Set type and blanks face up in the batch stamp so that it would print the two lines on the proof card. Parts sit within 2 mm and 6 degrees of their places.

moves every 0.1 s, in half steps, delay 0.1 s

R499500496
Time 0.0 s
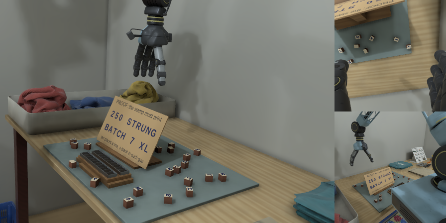C514 R489544569501600500461501592153t500408676i530590678m500590678r470590678e440413477

R503502496 B494500500
B481500500
B467500500
B460500500
B464500499
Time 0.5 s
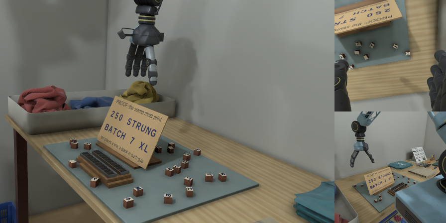C514 R479544566501600499461501592153t500408676i530590678m500590678r470590678e432413474

B478500499
hold
hold
hold
hold
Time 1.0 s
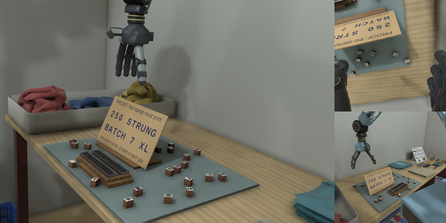C514 R473544562501600499461501592153t500408676i530590678m500590678r470590678e423413470

hold
hold
hold
hold
R499500496500500500500i500502499r500502499
Ri500511495r500511495
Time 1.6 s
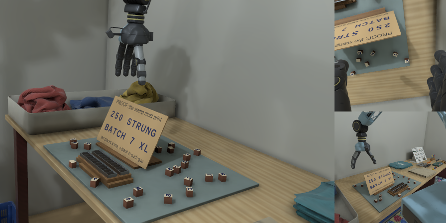C514 R473544562501600499461501592153t500408676i530590678m500590678r470590678e423413470

Ri500517491r500517491
Ri500523487r500523487
Ri500521487r500521487
Ri500518487r500518487
hold
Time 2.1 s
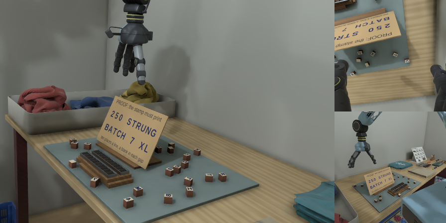C514 R472544562502600499461501592153t500407676i530614665m500590678r470614665e422412470

hold
Ri500504496r500504496
R500500486t500504500i500504497m500497500r500504497
R495496463500498500500t500507500m500493500
R490492430502494500500t500509500m500491500
R487486399502490500500t500510499m500490499
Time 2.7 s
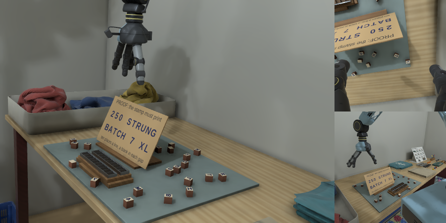C514 R471544559502600499460502592152t500411676i530623658m500586679r470623658e421411468

R484484380500488502500t500510499m500490499
R480484376499486504500t500508500m500491500
R479486373499486504500t500507500m500496500
R481484372499486504500t500500501m500496501
R481484374500486502500t500505502i500496504m500483502r500496504
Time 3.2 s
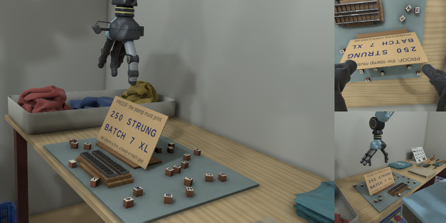C514 R466539530502600500450501587125t500424676i530625657m500572678r470625657e407400451

R481484374500486502500t500498500i500501500m500498500r500501500
R481486384499488504500t500502499
R486488403497492504500t500502499
R492494430497494504500t500502499m500504499
R495498453
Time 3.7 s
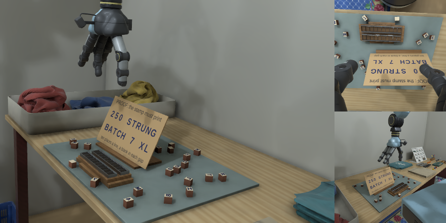C514 R460535499501600501441500580120t500426677i530624657m500569678r470624657e388393441

R496500471
hold
hold
hold
hold
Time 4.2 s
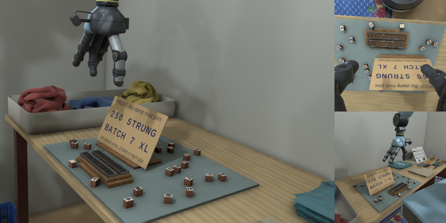C514 R459534493500600500439500580120t500427676i530624657m500570678r470624657e385392440

hold
R503502496
R505504495
hold
hold
R503502496
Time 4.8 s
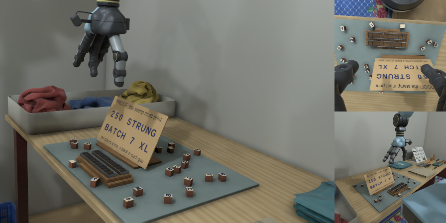C514 R459534492500600500440500580120t500427676i530624657m500570678r470624657e385392440

hold
R505502497t500502500m500498500
R519502509t500505500m500495500
R539502526t500509500m500491500
R568504549t500511500m500489500
R587504564m500494500
R587504564t500501500m500499500
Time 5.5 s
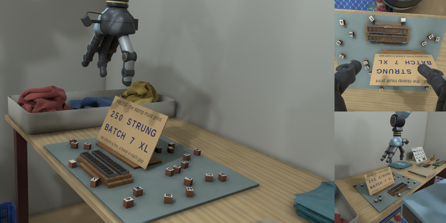C514 R467534498500600500440500580105t500435676i530624657m500562678r470624657e394395440

R573502553t500500501i500499501m500490500r500499501
R551502536t500495500i500500499m500498500r500500499
R533502521t500500499
R517504509t500504499
Ri500503497r500503497
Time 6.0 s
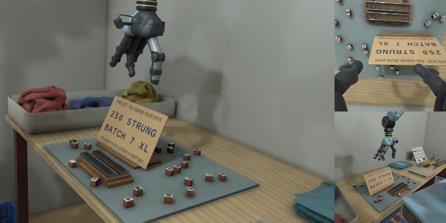C514 R484534511499600500440500580098t500435676i530621660m500556678r470621660e412402443

R502502498i500503497r500503497
Ri500503497r500503497
R504502499i500505495m500498500r500505495
R519502509t500504500m500495500
R539502526t500507500m500491500
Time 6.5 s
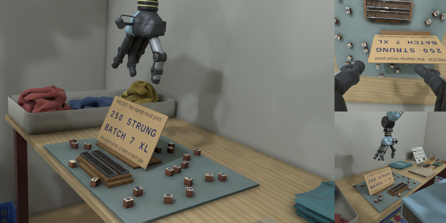C514 R484534512500600500440500580095t500439675i530618662m500557678r470618662e412402443

R568504549t500510500m500495500
R587506564t500510500m500495500
R588506562t500504500m500495499
R573504551t500500501m500499500
R551502536t500505500i500505496m500492500r500505496
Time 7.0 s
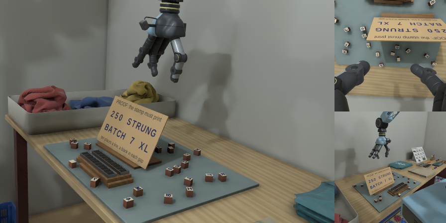C514 R502534525499600500440500580076t500449676i530619662m500549678r470619662e428412449

R533504523t500501500i500506495m500498500r500506495
R517504509t500501500m500496500
Rt500501500m500502500
R503502496
hold
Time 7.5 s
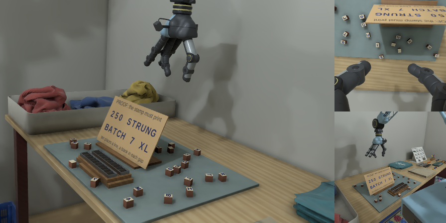C514 R509534531500600500440500580071t500451676i530624657m500544678r470624657e434417452

R503502496t500501498m500499498
R504490484t500505493m500495493
R509476467t500508488m500492488
R518476432502510500500t500510485m500491485
R527484403502522502500t500510487m500491489
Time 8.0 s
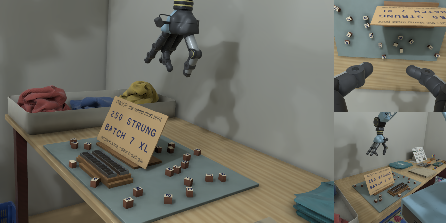C514 R510531526500600500440500580057t500458668i530625657m500538668r470625657e432416451

R532494383502534502500t500508492m500491494
R530506381504540503500m500490499e483486491
R529526385504544503500t500503500m500489500e489492494
R529546389504550503500t500503501m500490500e495496503
R526570405502552502500t500505502m500495500e502502514
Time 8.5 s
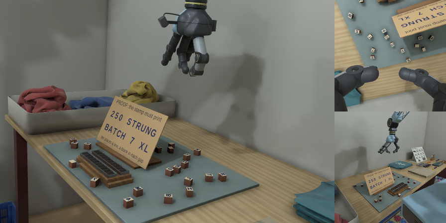C514 R517532496500600503471497596032t500469656i530625657m500523660r470625657e429413439

R520586420502552500500t500506501m500496500
R515604440504552501500
R511614457504550501500t500504500
R508620471502548498500t500504500
R505622481502544498500t500504500
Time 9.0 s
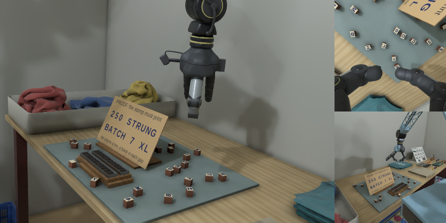C514 R522557479501600507520493598020t500475658i530625657m500518660r470625657e437420434

R504618486502538498500t500501500
R501610490502532498500t500501499i500499501m500497499r500499501
R501588496500520498500i500500499m500500499r500500499
R500566500500510498500t500501499m500499499
R502552500t500502500m500501500
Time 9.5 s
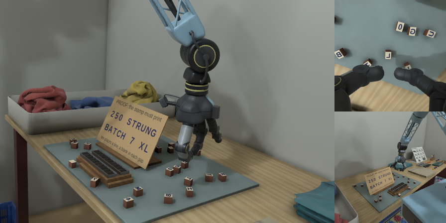C514 R522584476504600508547492588016t500477658i530623659m500517660r470623659e449432436

R502546500i500503497r500503497
R500530500i500503497r500503497
Rt500501500i500503497r500503497
hold
Ri500503497r500503497
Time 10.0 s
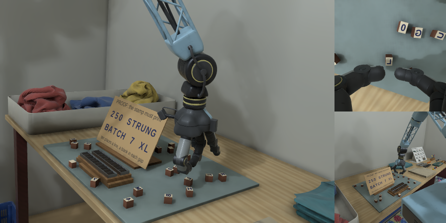C514 R522591476504600508547491588015t500479658i530619662m500517660r470619662e453436437

Ri500506495r500506495
R502504498
Ri500507493r500507493
R502506500i500503497r500503497
Ri500502498r500502498
hold
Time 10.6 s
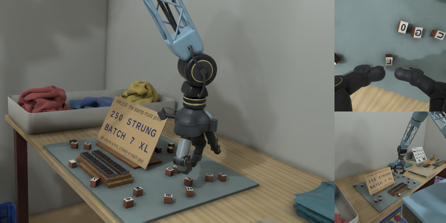C514 R522592476504600508547491588015t500479658i530622659m500517660r470622659e453436437

Ri500504496r500504496
hold
R502510498
R502522498i500503497r500503497
R500532500i500503497r500503497
R500534500
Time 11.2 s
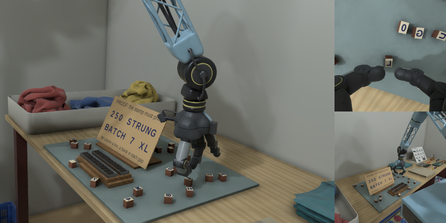C514 R522594476504600508547491588015t500479658i530621660m500517660r470621660e454438437

R500528498
R502520498i500503497r500503497
R502516498
hold
R500508498i500503497r500503497
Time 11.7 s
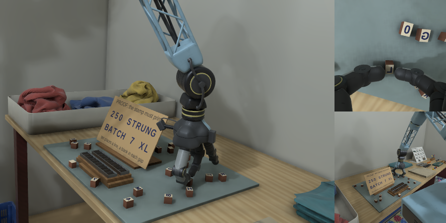C514 R522599477504600508547491588015t500479658i530620661m500517660r470620661e457441438

Rt500501500i500505495m500499500r500505495
R502504498t500505500m500496500
hold
Rt500505500m500496500
Rt500504500m500496500
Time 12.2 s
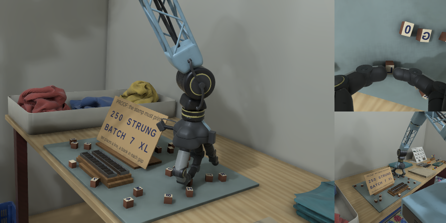C514 R522600476504600508547491588008t500483658i530619662m500514660r470619662e457441438

Rt500500499i500505495m500499499r500505495
Rt500501498i500502498m500496497r500502498
Ri500499501r500499501
Rt500503499i500497502m500495498r500497502
Rt500503499i500498502r500498502
Ri500498502m500496499r500498502
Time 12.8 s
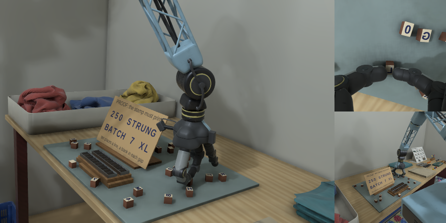C514 R522600476504600508547491588008t500483658i530616664m500514659r470616664e457441438

hold
hold
R500498498
R498490500500502500500
R481478503500512500500
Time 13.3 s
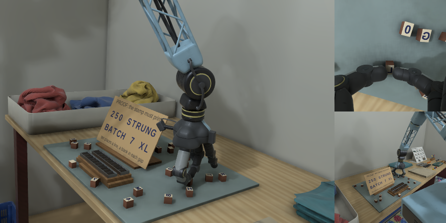C514 R522599476504600508547491588008t500483658i530612667m500514660r470612667e457441438

R457472506500524502500
R422470505500548502500
R394474504498568502500
R386482505498576502500
R394490508499578504500
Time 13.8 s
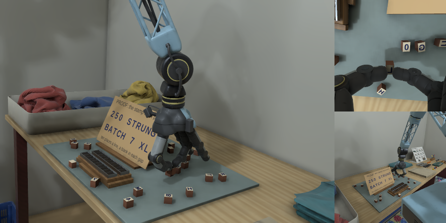C514 R506592478507600506574491567008t500483658i530612667m500514660r470612667e446428446

R407496512499574504500
R418496520499570504500
R423496527497566504500
R429496528497564504500
R431496530499562504500
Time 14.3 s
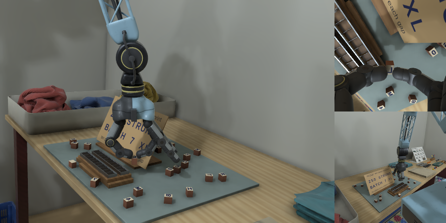C514 R481589483508600501600492505008t500483658i530612668m500514660r470612668e431417464

R433496530500560502500
R432498532500558502500e409486620
R430498536499558504500e409488606
R426498535499558504500e411488596
R426500537500554502500e409492595
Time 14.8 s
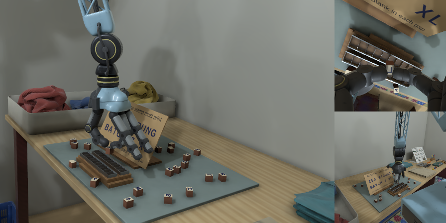C514 R462586492506600497586493450008t500483658i530612668m500514660r470612668e417412479

R426502535500548502500e406496599
R443510528500536502500e421504595
R469516518502520502500e443514586
R489520506502510502500e458518575
R500518500
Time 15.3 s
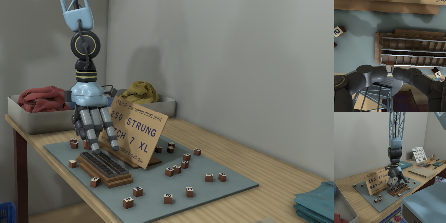C514 R446586501504600495561493421008t500483658i530612668m500514660r470612668e406410488

R503512496
R503510496
hold
hold
hold
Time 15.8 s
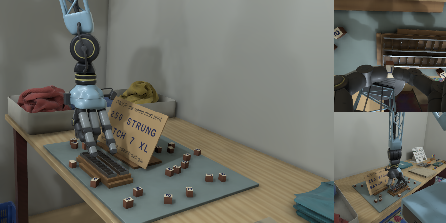C514 R445588501504600495560494420008t500483658i530612668m500514660r470612668e408411489

hold
hold
hold
R503506494
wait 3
R500508498
R500508500498500500500
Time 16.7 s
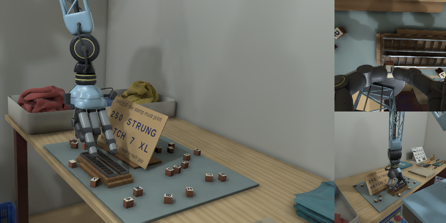C514 R445588501504600495560494420008t500483658i530612668m500514660r470612668e408411489

R500508502496500497500
R500512502
R500516498
R503516494
R503516496
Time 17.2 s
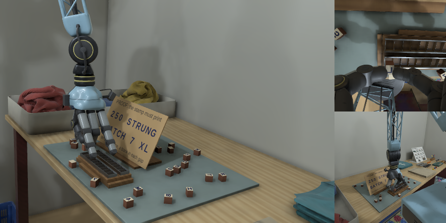C514 R445590502505600493560491420008t500483658i530612668m500514660r470612668e407412492

R503516496
R503518496i500501499m500495497r500501499
R501516496
R501516494
R503516494
